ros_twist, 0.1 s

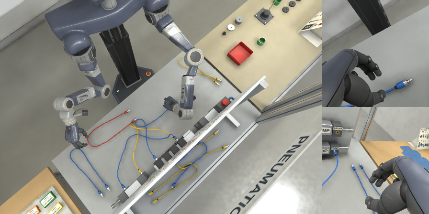R 414 -456 1100, 32 8 -94, 77 -60 21, 27, tips 15 26 124, 24 68 126, 6 68 125, -10 41 66, -22 39 60. L 457 86 926, -7 12 -99, 96 29 -3, 27, tips 15 -26 124, 24 -67 125, 6 -68 125, -10 -40 66, -21 -39 60. Base. Camera 696 -152 2173, -20 13 -97, 53 85 0

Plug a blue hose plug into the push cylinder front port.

right_twist: {linear: {x: 0.000, y: 0.000, z: 0.000}, angular: {x: 0.00, y: 0.00, z: 0.00}}
right_gripper: {position: 0.027}
right_thumb: {thumb_x: 0.000, thumb_y: 0.000, thumb_z: 0.000}
right_index: {index_x: 0.000, index_y: 0.000, index_z: 0.000}
right_middle: {middle_x: 0.000, middle_y: 0.000, middle_z: 0.000}
right_ring: {ring_x: 0.000, ring_y: 0.000, ring_z: 0.000}
right_little: {little_x: 0.000, little_y: 0.000, little_z: 0.000}
left_twist: {linear: {x: -0.032, y: 0.078, z: -0.117}, angular: {x: 0.01, y: 0.01, z: -0.14}}
left_gripper: {position: 0.027}
left_thumb: {thumb_x: 0.000, thumb_y: 0.000, thumb_z: 0.000}
left_index: {index_x: 0.000, index_y: 0.000, index_z: 0.000}
left_middle: {middle_x: 0.000, middle_y: 0.000, middle_z: 0.000}
left_ring: {ring_x: 0.000, ring_y: 0.000, ring_z: 0.000}
left_little: {little_x: 0.000, little_y: 0.000, little_z: 0.000}
cmd_vel: {linear: {x: 0.000, y: 0.000}, angular: {z: 0.00}}
